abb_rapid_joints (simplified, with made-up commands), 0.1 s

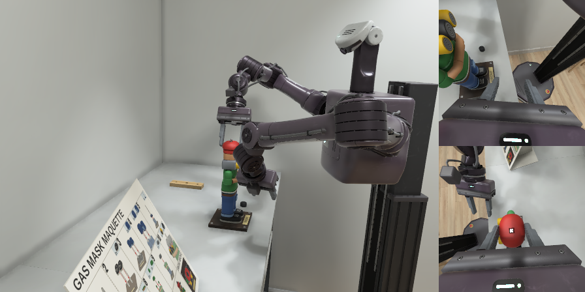R joints 122 42 -97 112 -63 27 -83, 457 -31 276, 11 45 -88, 97 -26 -1, 54. L joints 113 55 -120 119 -45 41 -135, 358 77 142, -34 -61 -72, -87 49 0, 55. Torso joints 647. Base. Camera 548 1139 536, -4 -97 -22, -100 4 3
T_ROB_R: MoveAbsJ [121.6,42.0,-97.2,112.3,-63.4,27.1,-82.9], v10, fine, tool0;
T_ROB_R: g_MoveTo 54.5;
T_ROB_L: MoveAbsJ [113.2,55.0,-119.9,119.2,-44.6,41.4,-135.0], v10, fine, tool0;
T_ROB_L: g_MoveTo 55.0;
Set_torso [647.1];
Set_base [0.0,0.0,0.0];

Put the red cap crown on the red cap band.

T_ROB_R: g_MoveTo 65.5;
Set_base [0.1,0.1,0.0];
